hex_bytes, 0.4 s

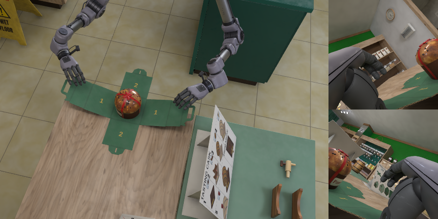R -340 1392 914, 38 65 -66, 34 -76 -56, 81, tips 15 -1 124, 25 94 125, 5 94 126, -15 94 122, -38 92 108. L 149 1392 806, -62 66 -44, 53 76 38, 73, tips 15 -1 124, 24 -89 125, 5 -89 125, -15 -89 122, -36 -87 110. Base. Camera 1488, 4 87 48, 100 -5 0

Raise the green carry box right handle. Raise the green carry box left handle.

958B1C6E278E9C569C00080077A7E380F86B7F58008678027F68628067F38477D69655216C09A48D59AF3EA8057EF8008008008008008008008008008007FD7F27F9800800800
